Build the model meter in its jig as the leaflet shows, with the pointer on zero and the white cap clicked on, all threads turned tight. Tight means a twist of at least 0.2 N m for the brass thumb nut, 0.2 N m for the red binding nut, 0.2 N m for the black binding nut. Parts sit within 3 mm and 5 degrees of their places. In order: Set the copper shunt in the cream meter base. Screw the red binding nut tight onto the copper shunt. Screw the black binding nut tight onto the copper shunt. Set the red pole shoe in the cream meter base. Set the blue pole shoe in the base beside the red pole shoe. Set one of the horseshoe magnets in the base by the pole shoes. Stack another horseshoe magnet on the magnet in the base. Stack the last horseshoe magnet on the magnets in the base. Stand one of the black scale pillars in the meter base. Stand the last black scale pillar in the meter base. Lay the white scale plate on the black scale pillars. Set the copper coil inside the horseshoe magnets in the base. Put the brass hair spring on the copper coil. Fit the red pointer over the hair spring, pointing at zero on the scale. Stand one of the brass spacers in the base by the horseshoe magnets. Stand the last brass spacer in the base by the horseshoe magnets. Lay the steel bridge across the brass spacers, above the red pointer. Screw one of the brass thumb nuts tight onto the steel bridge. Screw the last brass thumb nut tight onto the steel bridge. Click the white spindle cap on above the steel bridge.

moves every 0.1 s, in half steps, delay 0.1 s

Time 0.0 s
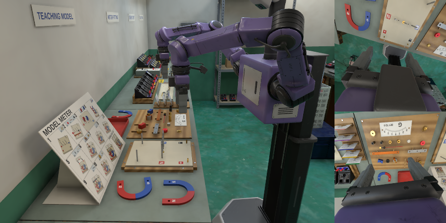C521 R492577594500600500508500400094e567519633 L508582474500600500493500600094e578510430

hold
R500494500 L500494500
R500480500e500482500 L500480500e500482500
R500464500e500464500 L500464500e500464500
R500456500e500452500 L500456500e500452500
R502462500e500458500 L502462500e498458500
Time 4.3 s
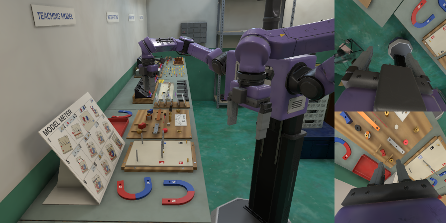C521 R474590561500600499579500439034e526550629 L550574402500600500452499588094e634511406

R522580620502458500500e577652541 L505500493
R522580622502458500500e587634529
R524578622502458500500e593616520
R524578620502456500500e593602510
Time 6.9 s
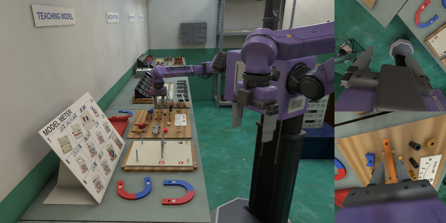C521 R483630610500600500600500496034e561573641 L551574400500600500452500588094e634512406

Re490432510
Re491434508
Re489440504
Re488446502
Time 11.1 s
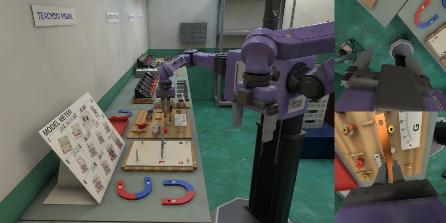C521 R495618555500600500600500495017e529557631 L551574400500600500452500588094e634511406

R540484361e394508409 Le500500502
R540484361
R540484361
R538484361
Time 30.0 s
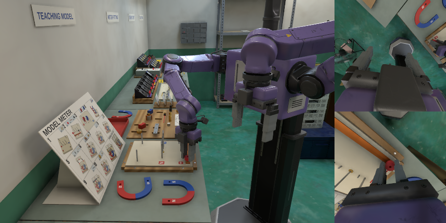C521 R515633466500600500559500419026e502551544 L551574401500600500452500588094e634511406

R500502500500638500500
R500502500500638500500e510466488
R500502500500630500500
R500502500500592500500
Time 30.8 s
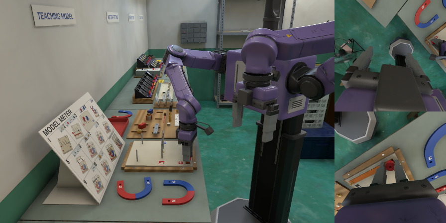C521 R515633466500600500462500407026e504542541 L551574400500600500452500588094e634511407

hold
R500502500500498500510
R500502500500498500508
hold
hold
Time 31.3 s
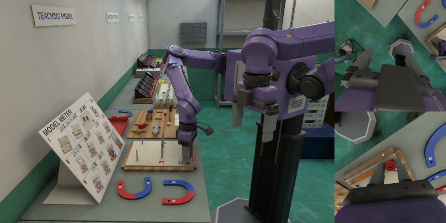C521 R515634466500600500463500407034e504543541 L551574400500600500452500588094e634511407

R500500500500476500500
R500500500500434500500e492524510
R500500500500394500500
R500500500500370500500e487542517
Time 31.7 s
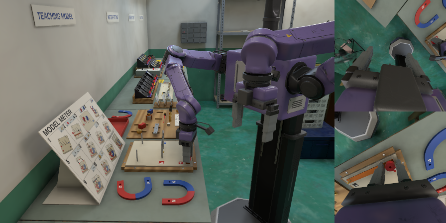C521 R515633466500600500483500402034e503545542 L551574400500600500452500588094e634511407

R500500500500364500500
R500500502500362500500e490544512
R500500502500362500500
R500500500500362500500e492542514
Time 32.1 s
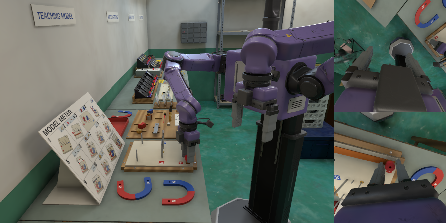C521 R515633466500600500558500418034e501552545 L551574400500600500452500588094e634511407

R500500500500362500500
R498500500500362500500e496538511
R500500500500362500500
R500500500500362500500e498538511
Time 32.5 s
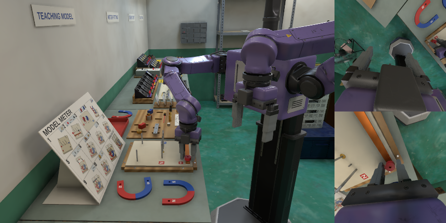C521 R515633466500600500599500485034e501558546 L551574400500600500452500588094e634511407

R500500500500362500500
R500502502500362500500e501536504
R500502502500362500500e501534506
R500500500500362500500
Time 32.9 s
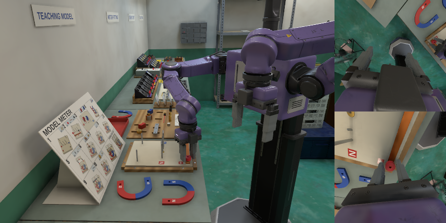C521 R515633466500600500579500561034e501564548 L551574400500600500452500588094e634511407

R500500500500362500500e503532506
R500500500500362500500
R500500500500362500500e505534503
R500500500500362500500
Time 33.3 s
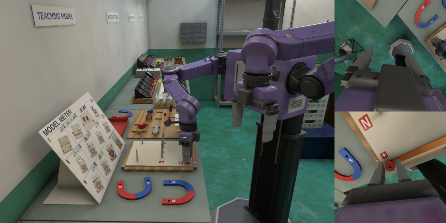C521 R515633466500600501511499599034e501569548 L551574400500600500452500588094e634511406

R500500500500362500500e505532505
R500500500500362500500
R500500500498362500500e507532503
R500500500500362500500
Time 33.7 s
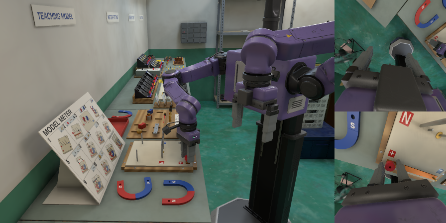C521 R515633466500600501436499576034e502573549 L551574400500600500452500588094e634511407

R500500500500362500500e507532507
R500500500500362500500
R500500502500386498500e507526503
R500500500500430500500
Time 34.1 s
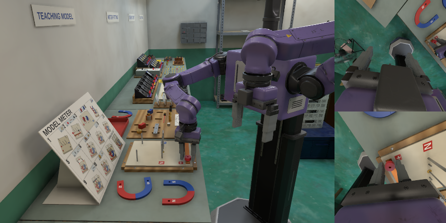C521 R515633466500600500400500507034e503578549 L551574400500600500452500588094e634511407

R500500500500470500500
hold
R500500500500500500466
hold
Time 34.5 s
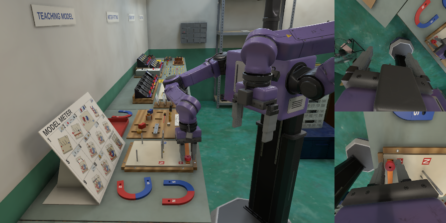C521 R515633466500600500401500485033e503579549 L551574400500600500452500588094e634511407

hold
hold
R500500500500524500500
R500500500500566500500e496488501
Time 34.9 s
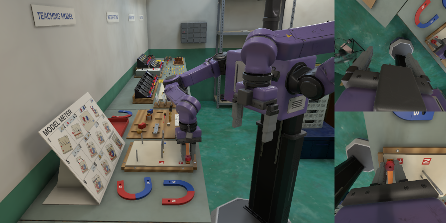C521 R515633466500600500401500488025e503579549 L551574400500600500452500588094e634511407

R500500500500606500500
R500500500500630500500e494478499
R500500500500636500500
R500500500500638500500e494476501
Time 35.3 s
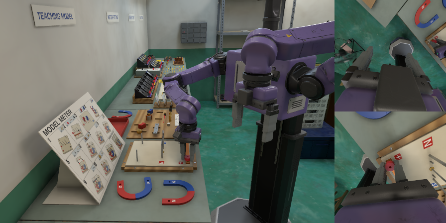C521 R515633466500600500415500552025e502575549 L551574400500600500452500588094e634511407

R500500500500638500500e494472499
R500500500500638500500e495476497
R500500500500638500500
R500500500500638500500e496474499
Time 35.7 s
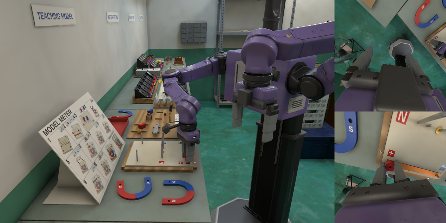C521 R515634466500600500479500598025e501570548 L551574400500600500452500588094e634511407

R500500500500638500500
R500500500500638500500e497474496
R500500500502638500500
R500500500502638500500e499472494
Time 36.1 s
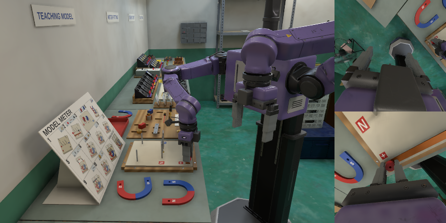C521 R515634466500600500556500583025e501565548 L551574400500600500452500588094e634511406

R500500502500638500500
R500500502500638500500e499474496
R500500502502638500500
R500500502502638500500e501470494
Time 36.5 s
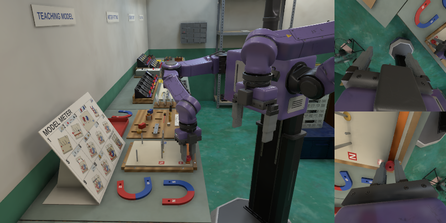C521 R515634466500600500598500518025e501560547 L551574400500600500452500588094e634511406

R500500500502638500500
R500500500502638500500e504468489
R500500500500638500500e504464491
R500500500500638500500e505466493
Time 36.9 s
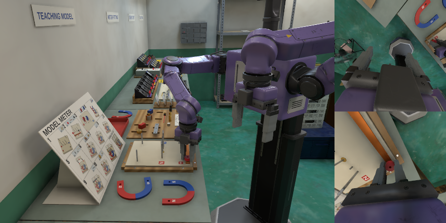C521 R515634466500600500581500441025e501554545 L551574400500600500452500588094e634511407

R500500500500638500500e506464491
R500500500500638500500e508464488
R500500500500638500500e508464490
R500500500500638500500
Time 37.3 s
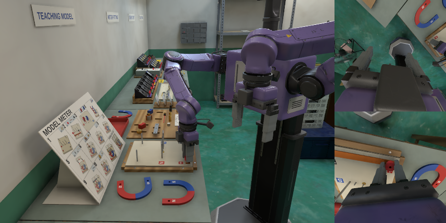C521 R515634466500600500514500401025e502548543 L551574400500600500452500588094e634511407

R500500500500614500500e510468488
R500500500500572500500
hold
hold
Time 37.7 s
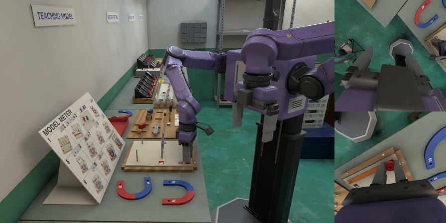C521 R515634466500600500463500407025e504544542 L551574400500600500452500588094e634511407

hold
hold
R500498500500500500510
R500498500500500500509
hold
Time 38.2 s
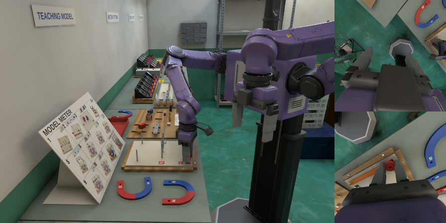C521 R515634466500600500463500407035e504544542 L551574400500600500452500588094e634511407

hold
R500500500500476500500
R500500500500432500500e493520507
R500500500500392500500e490534510
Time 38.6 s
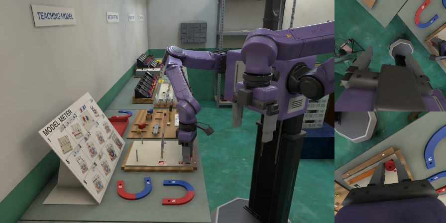C521 R515633466500600500475500403034e504544542 L551574400500600500452500588094e634511407

R500500502500370500500
R500500502500364500500e490540512
R500500502500364500500
R500502500500362500500e492540514
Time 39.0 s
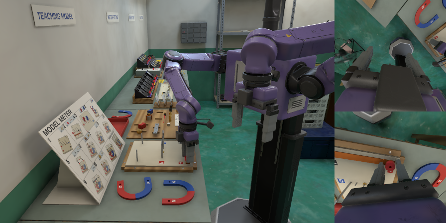C521 R515633466500600500549500413034e502551544 L551574400500600500452500588094e634511406

R500502500500362500500e494538511
R500502500500362500500e494540511
R500500500500362500500
R500500500500362500500e498538511
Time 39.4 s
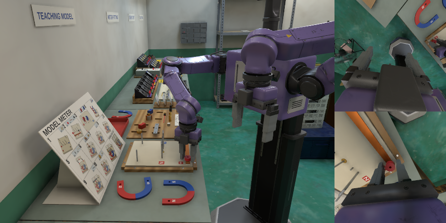C521 R515634466500600500597500475034e501557546 L551574400500600500452500588094e634512407

R500498500500362500500
R500500500500362500500e499536508
R500502500500362500500
R500502500500362500500e501534506
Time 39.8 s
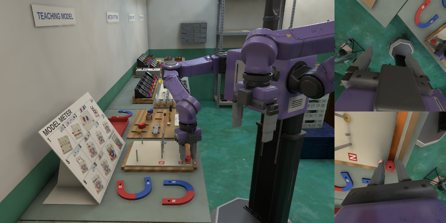C521 R515634466500600500585500553034e501563547 L551574400500600500452500588094e634511406

R500498500500362500500
R500500502500362500500e503536506
R500500502500362500500
R500500500500362500500e503532508
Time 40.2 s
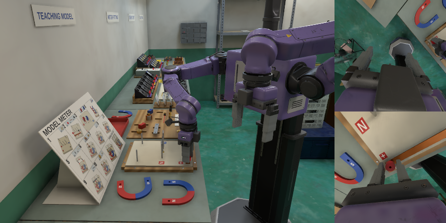C521 R515634466500600501520499598034e501568548 L551574400500600500452500588094e634511406

R500500500498364500500e503530508
R500500500500364500500
R500500500500362500500e506530501
R500500500500362500500
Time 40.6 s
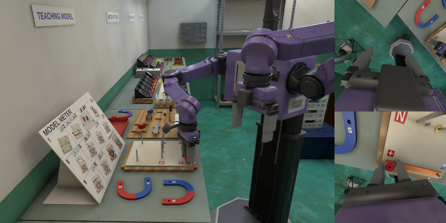C521 R515633466500600500444499583034e502572549 L551574400500600500452500588094e634511407

R500500500500362500500e507532505
R500500500500362500500
R500500500500362500500e509530503
R500500500500386500500
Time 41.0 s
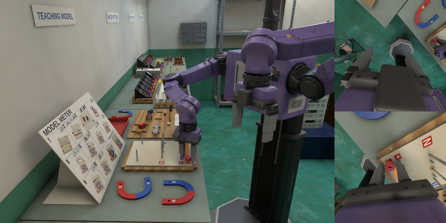C521 R515634466500600500401500517034e503577549 L551574400500600500452500588094e634511407

R500500500500428500500
hold
hold
R500500500500500500466
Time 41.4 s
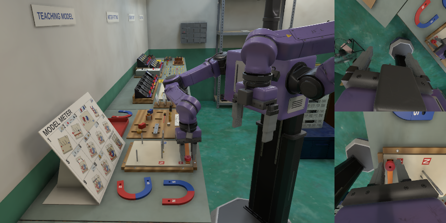C521 R515634466500600500401500485034e503579549 L551574400500600500452500588094e634511406

hold
hold
hold
R500500500500524500500
R500500500500566500500e498492498
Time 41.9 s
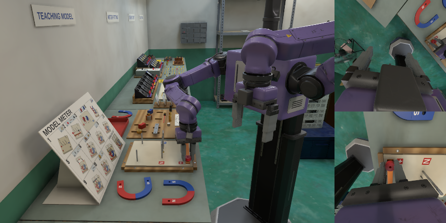C521 R515634466500600500401500486025e503578549 L551574400500600500452500588094e634511406

R500500500500608500500
R500500500500630500500e494480501
R500500500500636500500
R500500500500638500500e494478501
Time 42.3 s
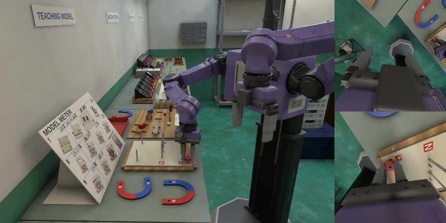C521 R515634466500600500410500543025e502575549 L551574400500600500452500588094e634511406

R500500500500638500500
R500500500500638500500e495476497
R500500500500638500500
R500500500500638500500e496476499
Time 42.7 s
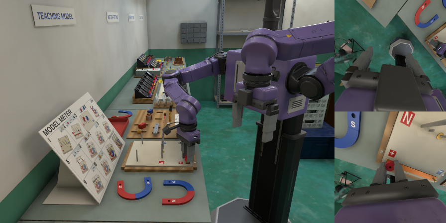C521 R515634466500600500469500595025e501570548 L551574400500600500452500588094e634511406

R500500500500638500500
R500500500500638500500e497476496
R500500500500638502500
R500500502500638502500e499470492
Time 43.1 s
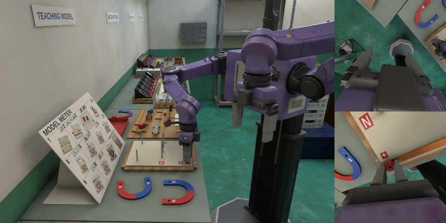C521 R515634466500600500547500588025e501566548 L551574400500600500452500588094e634511406

R500500502500638500500e499468492
R500500502500638500500e499470494
R500500502500638500500e501472492
R500500502500638500500
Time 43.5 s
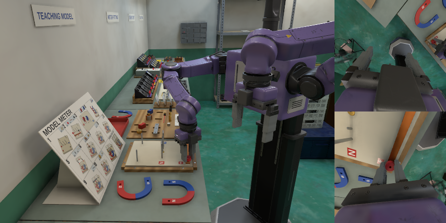C521 R515634466500600500596500527024e501560547 L551574400500600500452500588094e634511407

R500500502500638500500e501470492
R500500502502638500500
R500500502502638500500e504470489
R500500500502638500500
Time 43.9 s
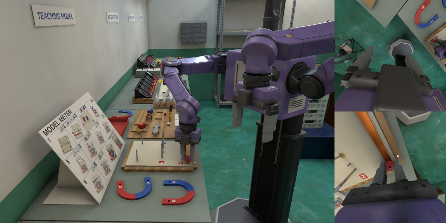C521 R515634466500600500586500450024e501554545 L551574400500600500452500588094e634511406

R500500500500638500500e506468489
R500500500500638500500
R500500500500638500500e508464490
R500500500502638500500
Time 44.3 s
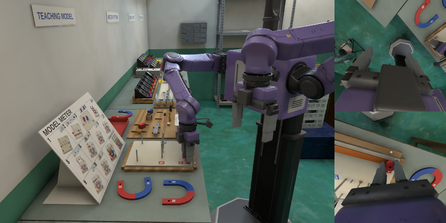C521 R515634466500600500523500403024e502548543 L551574400500600500452500588094e634511406

R500500500502614500500e510470488
R500500500502572500500
hold
hold
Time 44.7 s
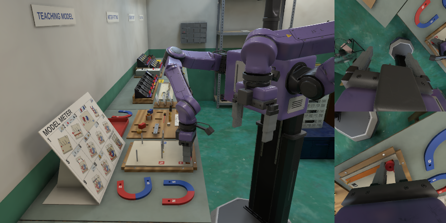C521 R515634466500600500464500407024e504544542 L551574400500600500452500588094e634511407

hold
R500500500500500500500
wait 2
R500500500500500500510
hold
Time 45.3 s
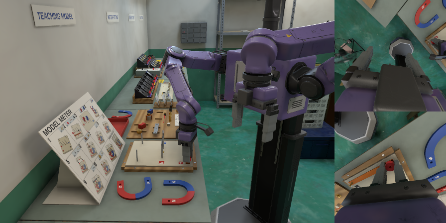C521 R515634466500600500463500407027e504544542 L551574400500600500452500588094e634511407

hold
hold
R500500502500492500500
R500500502500456500500
R500500500500412500500e492526510
